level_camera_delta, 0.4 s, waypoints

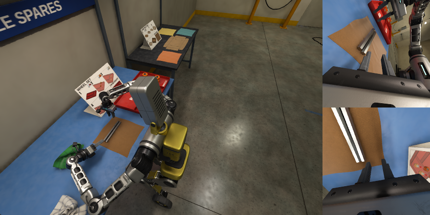R -404 935 768, 0 100 0, -93 0 36, 31. L -424 927 520, 47 32 82, 68 -72 -11, 31. Base. Camera 1005, 0 74 68, 100 0 0

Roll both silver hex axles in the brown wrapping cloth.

R500500500500500500500 L511509555477531530500
